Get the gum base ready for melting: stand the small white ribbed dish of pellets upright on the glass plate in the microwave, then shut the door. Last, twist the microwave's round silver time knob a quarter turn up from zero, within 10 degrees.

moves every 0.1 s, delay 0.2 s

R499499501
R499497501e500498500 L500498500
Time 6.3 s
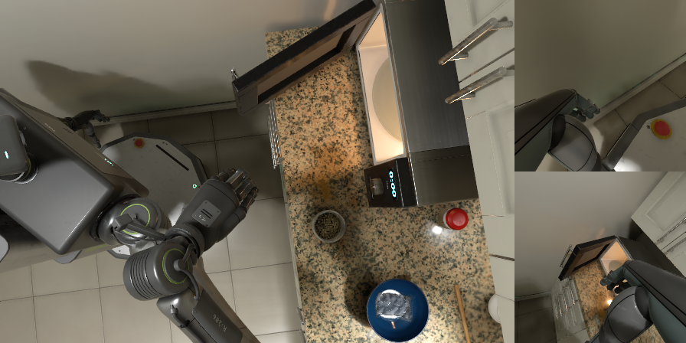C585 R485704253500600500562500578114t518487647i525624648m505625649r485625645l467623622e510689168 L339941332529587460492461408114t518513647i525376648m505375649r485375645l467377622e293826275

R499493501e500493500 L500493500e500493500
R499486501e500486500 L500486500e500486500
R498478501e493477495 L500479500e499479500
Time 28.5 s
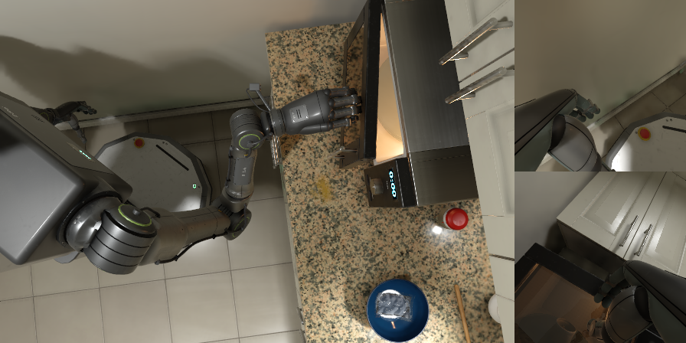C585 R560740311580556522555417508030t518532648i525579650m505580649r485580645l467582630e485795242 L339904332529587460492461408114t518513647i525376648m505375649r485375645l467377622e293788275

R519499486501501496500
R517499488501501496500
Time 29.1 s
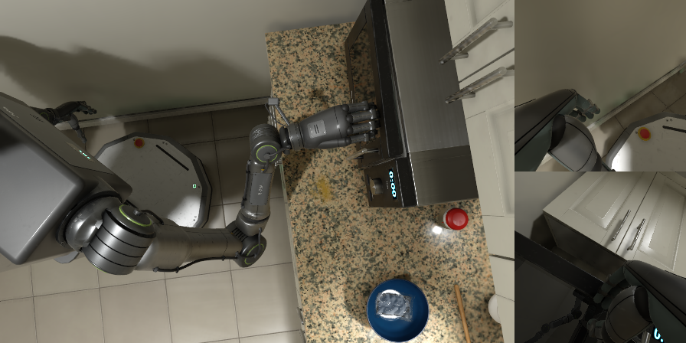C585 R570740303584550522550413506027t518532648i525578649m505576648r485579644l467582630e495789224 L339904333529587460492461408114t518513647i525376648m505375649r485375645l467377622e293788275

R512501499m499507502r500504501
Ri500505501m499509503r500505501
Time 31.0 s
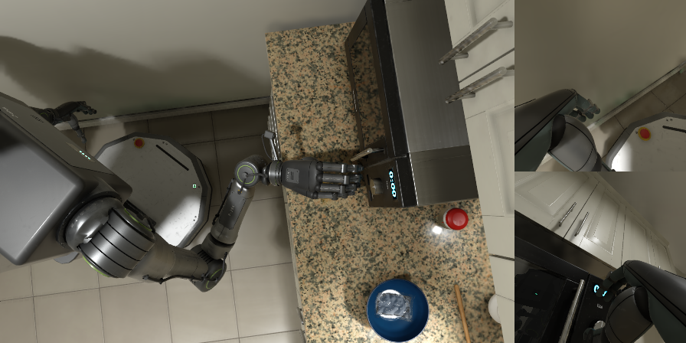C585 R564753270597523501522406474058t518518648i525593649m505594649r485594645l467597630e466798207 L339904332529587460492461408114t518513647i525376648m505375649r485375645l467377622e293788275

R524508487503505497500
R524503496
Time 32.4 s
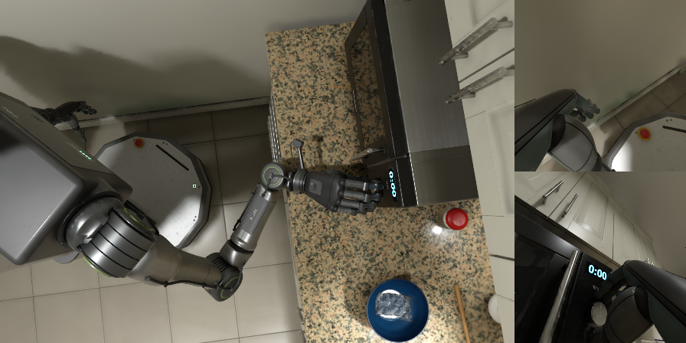C585 R578758261598517494514407467048t518522648i525588649m505589649r485589645l467593630e478792201 L339904332529587460492461408114t518513647i525376648m505375649r485375645l467377622e293788275

Rt500497500i500494500m500495500r500494500l500495500
Rt500508498i499494499m500499499r500495500l500495500
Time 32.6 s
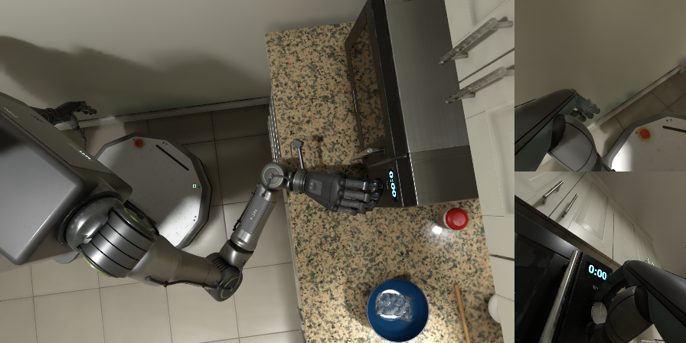C585 R578758261598517494514407467036t518528648i525581650m505582649r485582645l467586630e478792201 L339904332529587460492461408114t518513647i525376648m505375649r485375645l467377622e293788275

Rt502523493i499488496m500496497l500496500
Rt503537488i499483494m500493497
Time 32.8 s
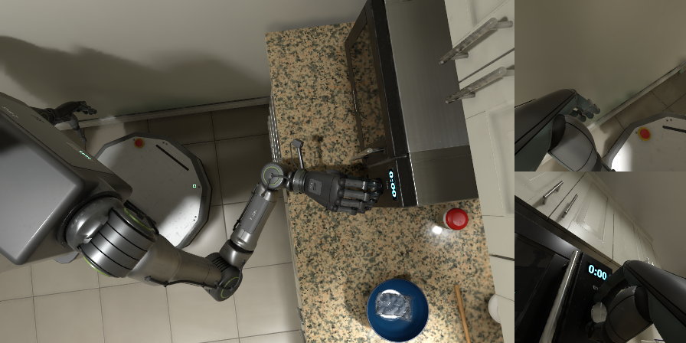C585 R578758262598517494514407467034t518527649i525579650m505579650r485576645l467581630e478792201 L339904332529587460492461408114t518513647i525376648m505375649r485375645l467377622e293788275

R499499500502500500500t503538486i499481493m500491496
R499498499509500501500t503538486i499479493m500490496l500498500
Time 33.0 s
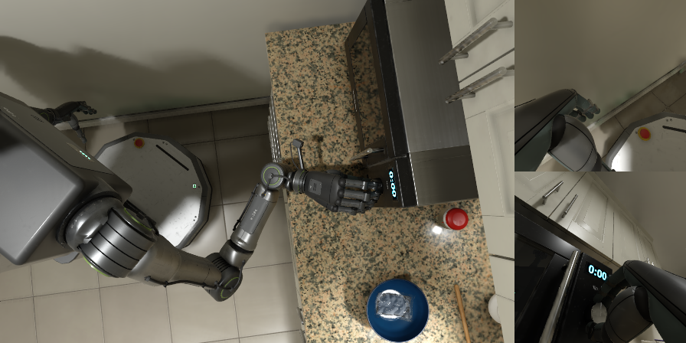C585 R578758262598517494514407467033t518528648i525578650m505579649r485574645l467578630e478792201 L339904332529587460492461408114t518513647i525376648m505375649r485375645l467377622e293788275

R499498499517500502500t503537487m500489497r500499500
R500498499522500503500
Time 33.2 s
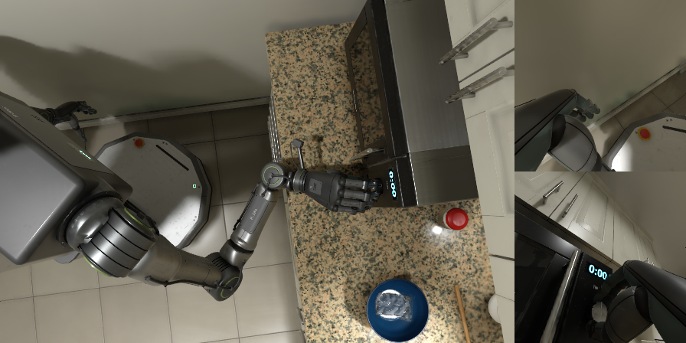C585 R578758262598517494514407467031t518530648i525578649m505580649r485574645l468577630e478793201 L339904332529587460492461408114t518513647i525376648m505375649r485375645l467377622e293788275

R500498498523500503500
R500498498523500503500
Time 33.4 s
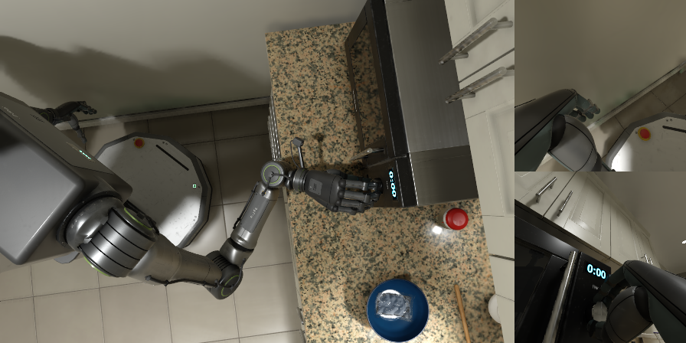C585 R578758262598518496515410459031t517531648i526578649m504580649r485574645l468575630e478793203 L339904332529587460492461408114t518513647i525376648m505375649r485375645l467377622e293788275

R500498498524500503500t504534488i498480494m501489496
R500498498524500504500
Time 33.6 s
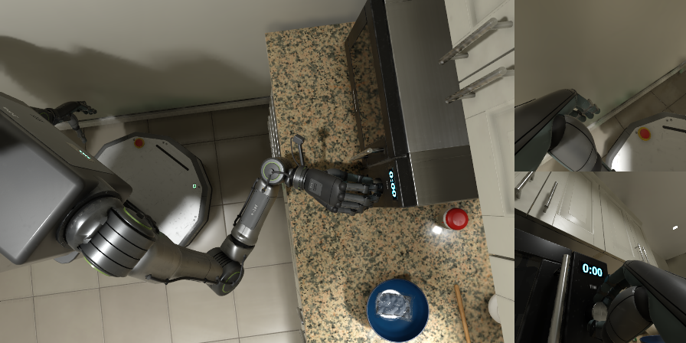C585 R578758262598520499516417447030t517531648i526578649m504580649r485573645l468575630e479793205 L339904332529587460492461408114t518513647i525376648m505375649r485375645l467377622e293788275

R500499498524500504500t504532489i499481494
R500499498523500504500
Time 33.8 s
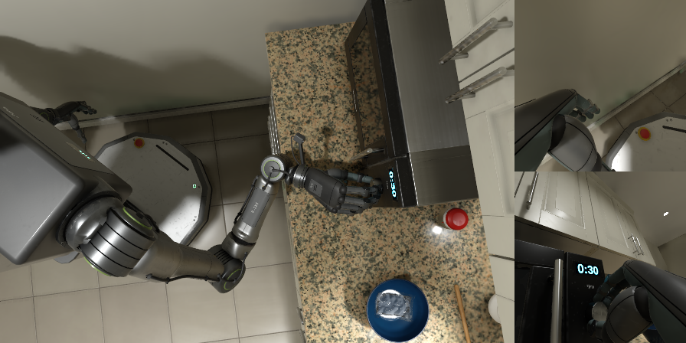C585 R578758261598521501517425436030t518531648i526578649m504580649r485573645l468575630e480793207 L339904332529587460492461408114t518513647i525376648m505375649r485375645l467377622e293788275

R500499498523500503500t503531490i499481494m501490496
R500499498524500503500
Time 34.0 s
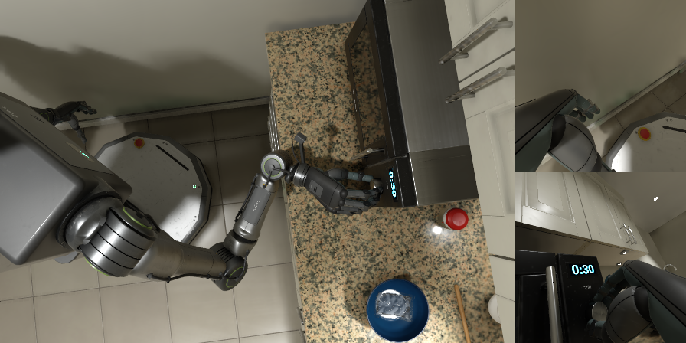C585 R578758261597522505518436426031t518531648i525579650m504580649r485573645l468575630e482793208 L339904332529587460492461408114t518513647i525376648m505375649r485375645l467377622e293788275

R500499498524500503500
R500499498524500504500
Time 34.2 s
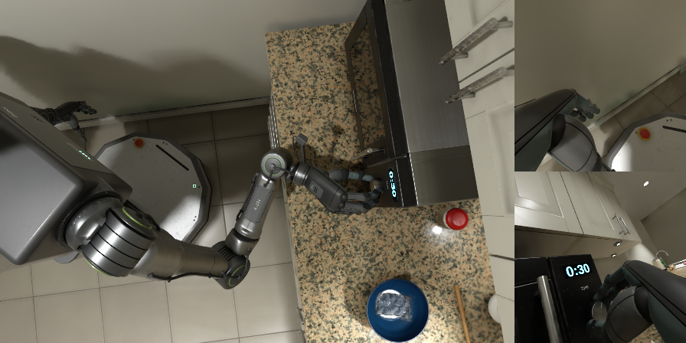C585 R578758261597523508519447417031t518531648i526578650m504580649r485573645l468575630e484792209 L339904332529587460492461408114t518513647i525376648m505375649r485375645l467377622e293788275

R500499498523500504500
R500499499523500504500
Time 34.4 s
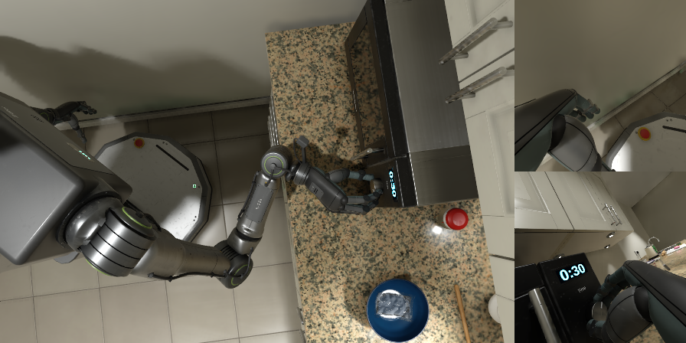C585 R578758261597522511520460411031t518531648i526578650m504580649r485573645l468575630e486792210 L339904332529587460492461408114t518513647i525376648m505375649r485375645l467377622e293788275

R500500499523500503500
R500500499524500503500
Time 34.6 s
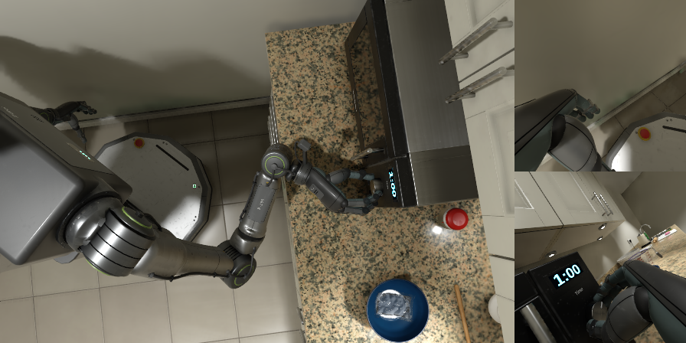C585 R578758261596522514520474406031t519531648i526579650m504580649r485573645l468575630e488790210 L339904332529587460492461408114t518513647i525376648m505375649r485375645l467377622e293788275

R500500499524500503500
R500500499524499504500
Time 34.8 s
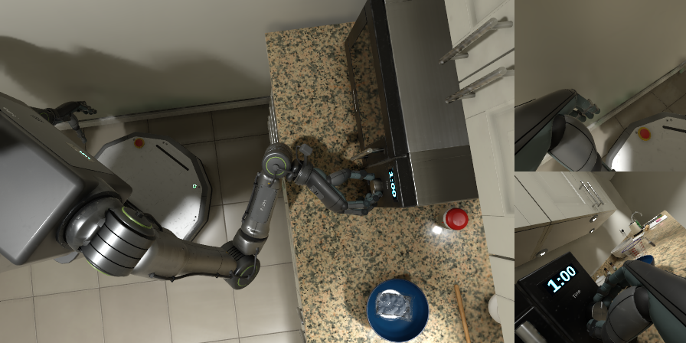C585 R578757260596522517520487403031t518531648i526579650m504580649r485573645l468575630e491789209 L339904332529587460492461408114t518513647i525376648m505375649r485375645l467377622e293788275

R500500499523499504500
R500500499523499503500
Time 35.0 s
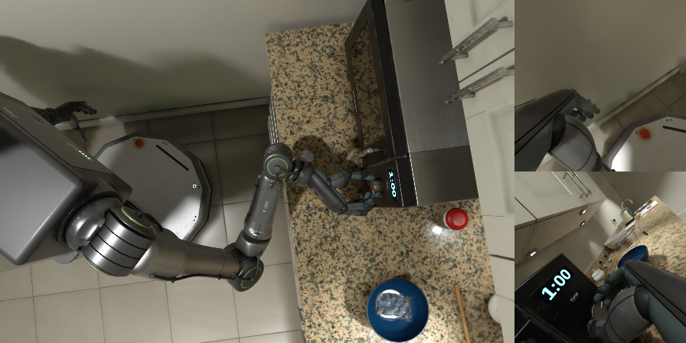C585 R578758260596520520520502402031t518531648i526579650m504580649r485573645l468575630e493787208 L339904332529587460492461408114t518513647i525376648m505375649r485375645l467377622e293788275

R500500499521500503500
R500500500515500502500
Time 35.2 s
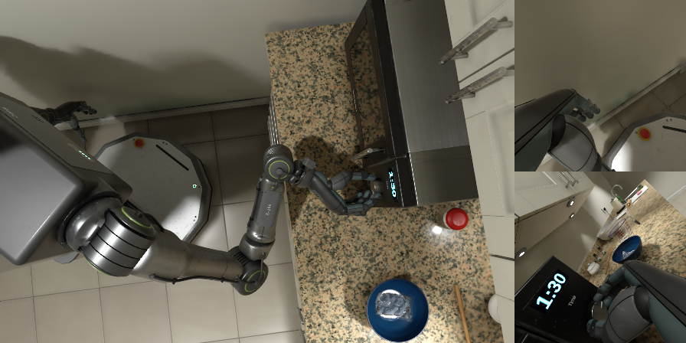C585 R578758260595519523521516403031t518531648i526579650m504580649r485573645l468575630e496784206 L339904332529587460492461408114t518513647i525376648m505375649r485375645l467377622e293788275

hold
hold
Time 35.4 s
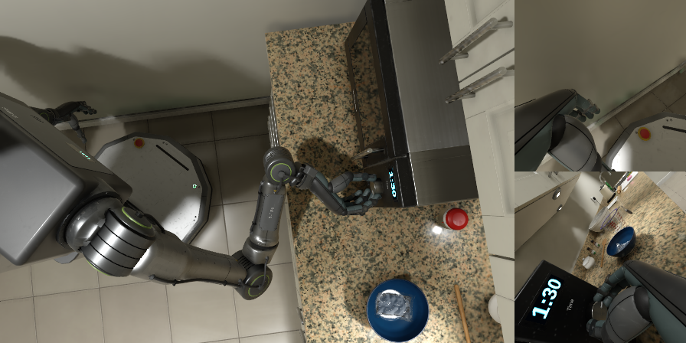C585 R578758260595516526520529407030t519531648i526579650m504580649r485573645l468575630e499782204 L339903332529587460492461408114t518513647i525376648m505375649r485375645l467377622e293788275

hold
Rt502528491
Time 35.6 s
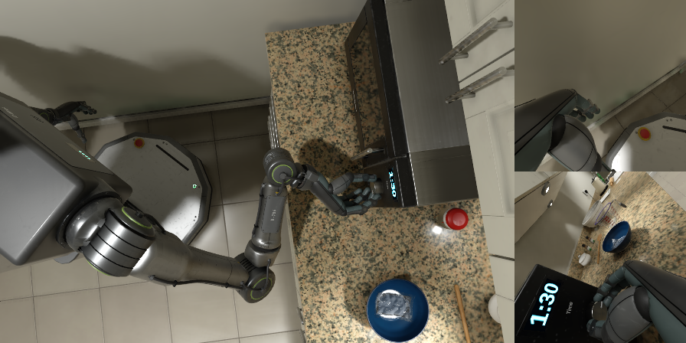C585 R578758260595515526520536409030t518531648i526579650m504581649r485573645l468575630e500780202 L339903332529587460492461408114t518513647i525376648m505375649r485375645l467377622e293788275

R499499501t501514497i499491498m500495499
R496499501t500499500i500500501m500500501
R487499499i500501500m500501500r500501500l500501500
R476498498498499500500
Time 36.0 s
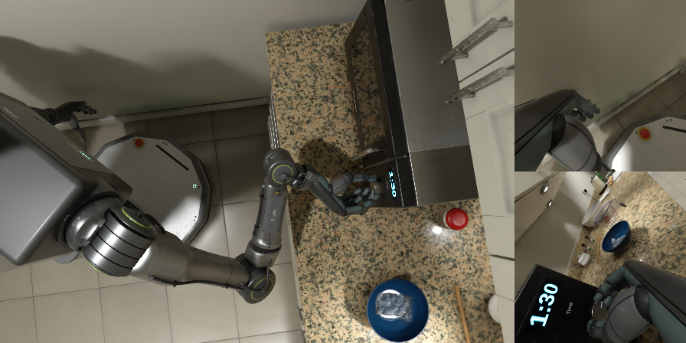C585 R578758260595516526520536409031t518531648i526579650m504581649r485573645l468575630e500780202 L339903332529587460492461408114t518513647i525376648m505375649r485375645l467377622e293788275

R467494497493499499500t500499500i500500499m500500499r500502500l500502500
R465489497488500498500t500498500i500501500m500502500r500503500l500502500
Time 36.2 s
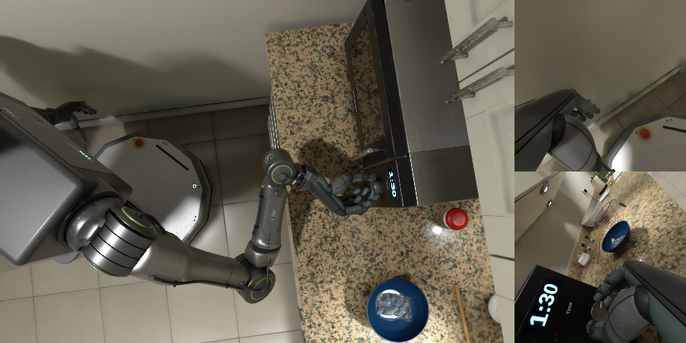C585 R577758260595516527520536409034t518530648i526581651m504582650r485573645l468575630e500781202 L339903332529587460492461408114t518513647i525376648m505375649r485375645l467377622e293788275

R468486497483500497500t500495500i500505500m500505500r500508500l500508500
R472485497480500497500t500493500i499508500m500508500r500514500l500512500
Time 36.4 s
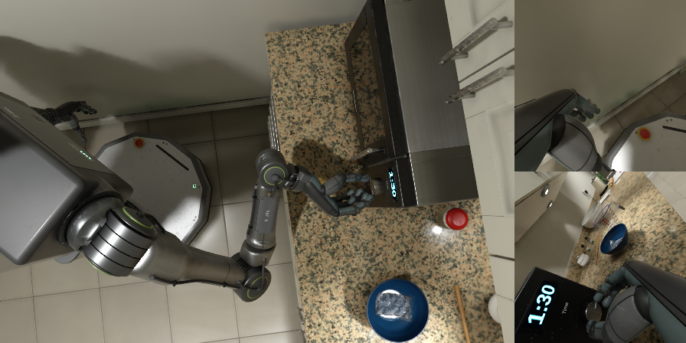C585 R572757259595517527520534408033t518530648i526580650m504582649r485574645l468576630e496784203 L339903332529587460492461408114t518513647i525376648m505375649r485375645l467377622e293788275

R475484498479500497500t500491500i499509499m500510500r500515500l500514500
R477484498479500496500t500490500i499510499m500511500r500512500l500514500
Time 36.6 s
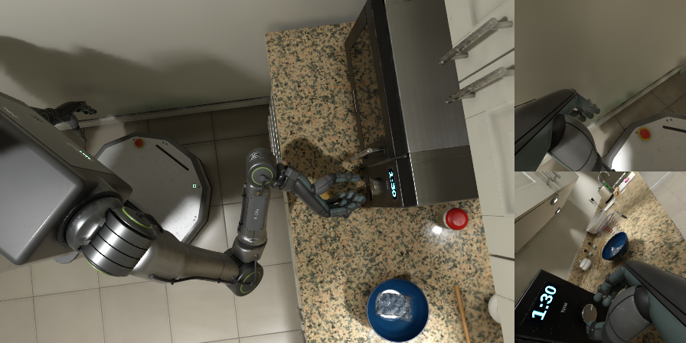C585 R566755259595518526521525405037t518528648i526582650m504584649r485577645l468579630e491788206 L339903332529587460492461408114t518513647i525376648m505375649r485375645l467377622e293788275

R480486498482501496500t500490500i500510500m500511500r500512499l500513500
R484489498486501497500t500490500i500510500m501510500r500510499l500511499
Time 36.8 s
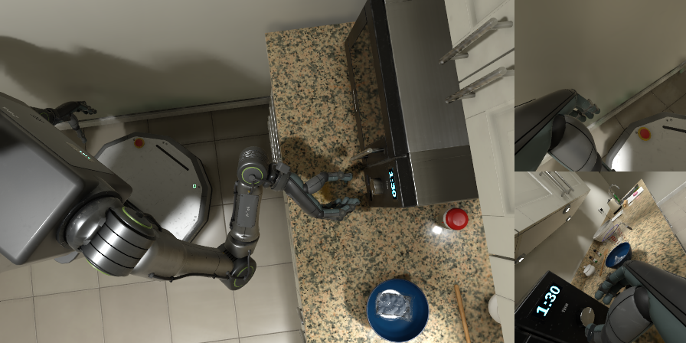C585 R561753258595520524521512403048t518523648i525588650m504590649r485587645l468588630e486791210 L339903332529587460492461408114t518513647i525376648m505375649r485375645l467377622e293788275

R490493499492501498500t500494500m501505500
R495496499496500499500m500501500
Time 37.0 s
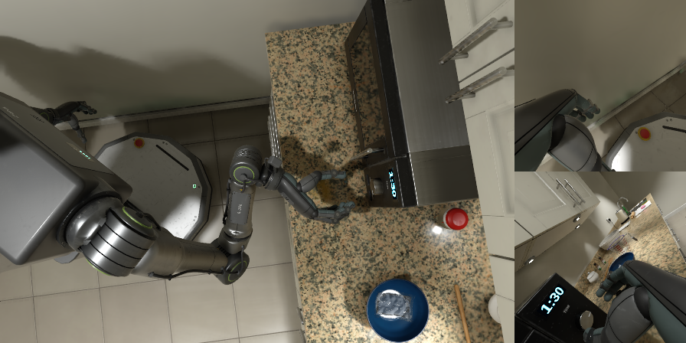C585 R558750258595521521522501402061t518517648i525594649m504597649r485594645l468597631e482794213 L339904332529587460492461408114t518513647i525376648m505375649r485375645l467377622e293788275

hold
hold
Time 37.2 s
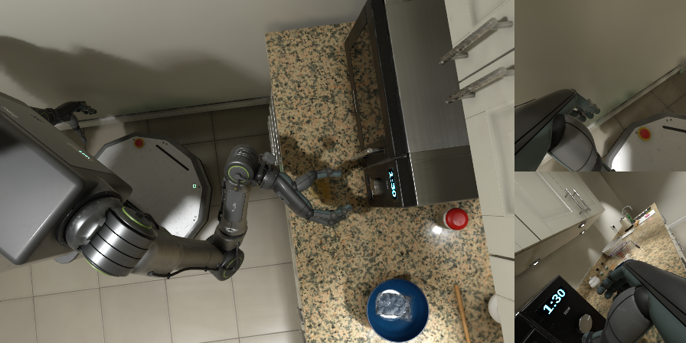C585 R556749258596522519521494402071t518512648i525600649m505602649r485600644l468603630e479796215 L339904332529587460492461408114t518513647i525376648m505375649r485375645l467377622e293788275

hold
hold
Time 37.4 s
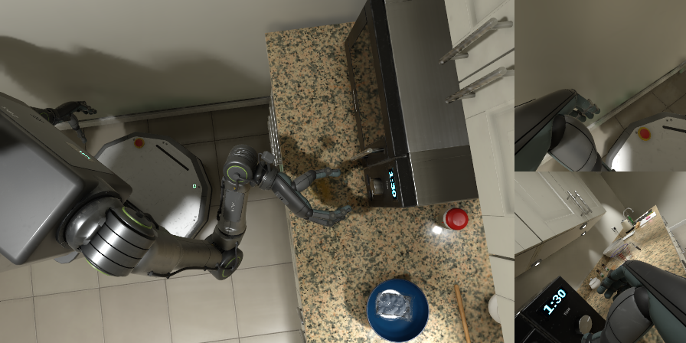C585 R555749258596522519521493402072t518511648i525601649m505601649r485601644l468603630e478796215 L339904332529587460492461408114t518513647i525376648m505375649r485375645l467377622e293788275

hold
hold
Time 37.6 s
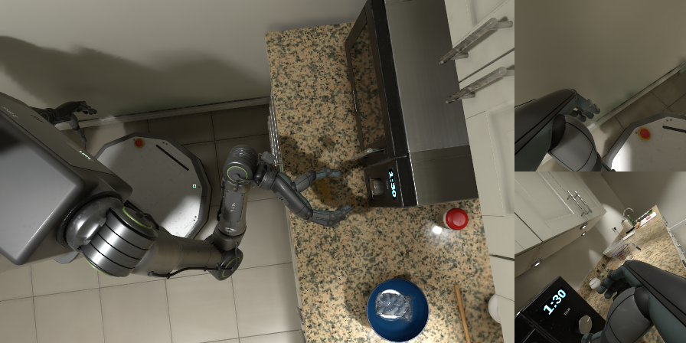C585 R555749258596522519521493402072t518511648i525601649m504601649r485601644l468603630e478796215 L339904332529587460492461408114t518513647i525376648m505375649r485375645l467377622e293788275

hold
hold
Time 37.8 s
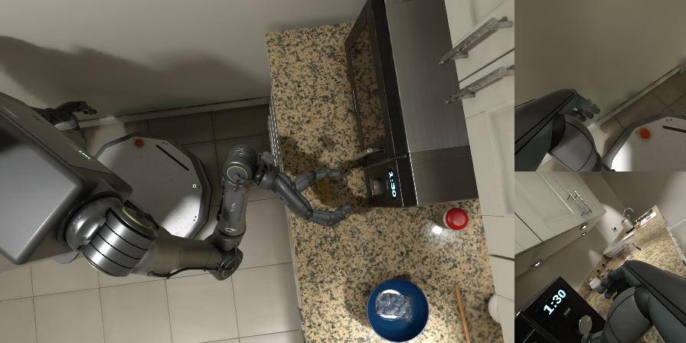C585 R555749258596522519521493402072t518511648i525601649m504601649r485601644l468603630e478796215 L339904332529587460492461408114t518513647i525376648m505375649r485375645l467377622e293788275

hold
hold
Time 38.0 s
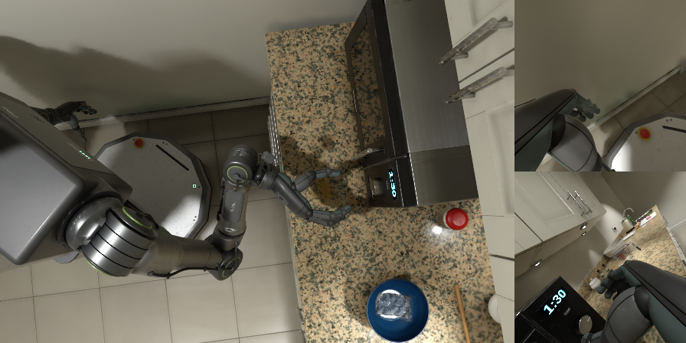C585 R555749258596522519521493402072t518511648i525601649m504601649r485601644l468603630e478796215 L339904332529587460492461408114t518513647i525376648m505375649r485375645l467377622e293788275

hold
hold
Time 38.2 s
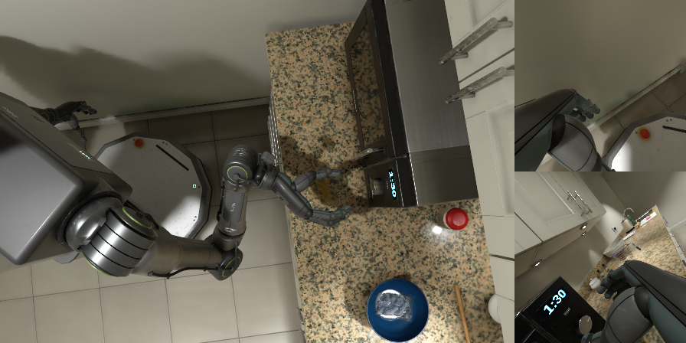C585 R555749258596522519521493402072t518511648i525601649m504601649r485601644l468603630e478796215 L339904332529587460492461408114t518513647i525376648m505375649r485375645l467377622e293788275

done
